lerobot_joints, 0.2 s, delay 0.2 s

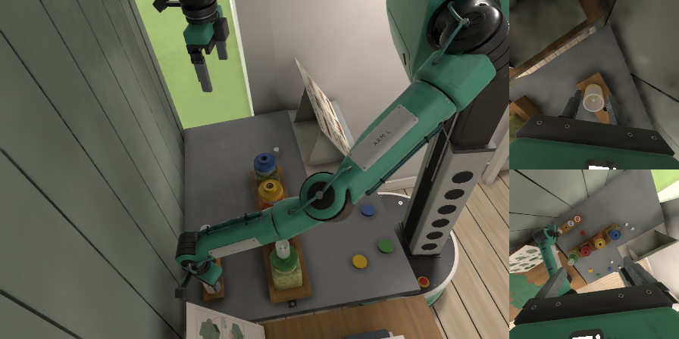R joints 120 -13 -110 57 129 -86 75, 594 187 613, 0 0 -100, -20 -98 0, 110. L joints 52 27 -60 30 64 -66 -122, 703 444 66, 0 0 -100, 86 -51 0, 48. Torso joints 889. Base. Camera 430 874 1062, 11 -65 -75, -99 -2 -13
{"right_j1.pos": 120.3, "right_j2.pos": -13.3, "right_j3.pos": -110.0, "right_j4.pos": 56.9, "right_j5.pos": 128.9, "right_j6.pos": -85.7, "right_j7.pos": 75.0, "right_grip.pos": 100, "left_j1.pos": 51.8, "left_j2.pos": 27.5, "left_j3.pos": -59.5, "left_j4.pos": 30.3, "left_j5.pos": 63.5, "left_j6.pos": -66.3, "left_j7.pos": -121.5, "left_grip.pos": 43, "t1.pos": 889.5, "forward.pos": 0.0, "left.pos": 0.0, "turn_left.pos": 0.0}

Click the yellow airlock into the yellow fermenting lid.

{"right_j1.pos": 120.3, "right_j2.pos": -13.3, "right_j3.pos": -110.0, "right_j4.pos": 56.9, "right_j5.pos": 128.9, "right_j6.pos": -85.7, "right_j7.pos": 75.0, "right_grip.pos": 100, "left_j1.pos": 51.8, "left_j2.pos": 27.4, "left_j3.pos": -59.8, "left_j4.pos": 30.6, "left_j5.pos": 63.1, "left_j6.pos": -66.4, "left_j7.pos": -121.0, "left_grip.pos": 7, "t1.pos": 889.5, "forward.pos": 0.0, "left.pos": 0.0, "turn_left.pos": 0.0}
